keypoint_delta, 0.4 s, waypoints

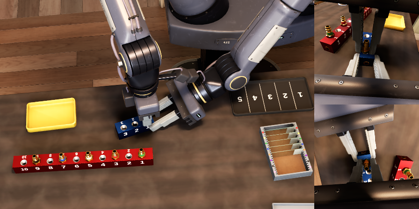R -61 1029 685, 0 100 1, 24 1 -97, 16. L -48 1056 694, -86 41 -32, -35 0 94, 30. Camera 1074, -3 82 57, 100 3 0

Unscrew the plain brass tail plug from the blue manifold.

R499500500472500498532500501 L500500500510500473490500528
